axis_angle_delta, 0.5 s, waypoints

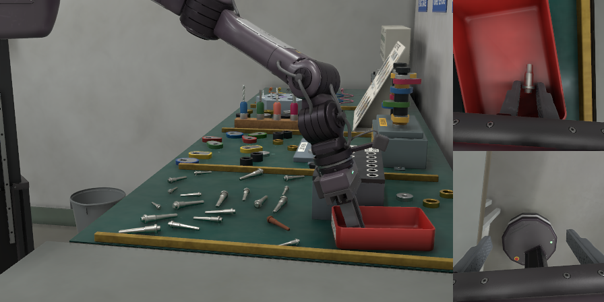R 404 -215 1004, 0 0 -100, -41 -91 0, 110. L 627 495 926, 27 21 -94, 62 -79 0, 23. Base. Camera 1348 -226 1311, -83 51 -23, 53 85 -1

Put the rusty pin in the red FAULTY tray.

right position: 0.0 0.0 0.0
left position: -0.5 -0.1 2.5; rotation: -0.08 0.06 -0.99 6.4
base: 0.0 0.0 0.0
